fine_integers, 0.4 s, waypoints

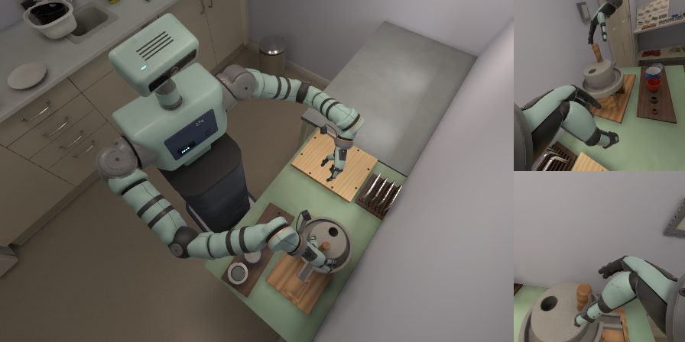R 623 68 1083, 5 55 -83, 99 -15 -4, 79, tips 13 -6 105, 17 85 106, 3 84 105. L 446 305 1022, -21 -35 -91, -86 51 0, 34, tips 13 -7 104, 13 -71 105, 6 -36 62. Base. Camera 596 -139 1876, -35 27 -90, 67 74 -4
62320,6774,108335,-20388,-17229,-5817,7855,1255,-636,10451,1720,8510,10555,294,8448,10526,44560,30479,102152,13687,-24012,2929,3373,1276,-737,10423,1262,-7118,10543,567,-3622,6190,0,0,0

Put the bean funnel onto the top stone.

57410,2308,108704,-20218,-17411,-5773,7886,1273,-671,10436,1713,8506,10561,299,8468,10525,44543,30471,102160,13689,-24014,2924,3396,1278,-726,10421,1260,-7140,10544,568,-3624,6202,2,-1,-1
